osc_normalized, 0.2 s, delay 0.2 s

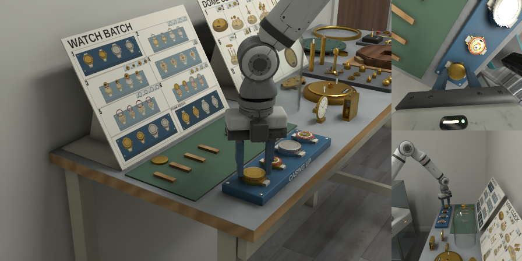R 370 404 48, 0 -1 -100, -54 -84 1, 44. Camera -326 1073 565, 73 -55 -41, -61 -80 -1

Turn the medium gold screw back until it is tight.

[0.000, 0.003, 0.000, -0.004, -0.005, -0.671, 0.39]
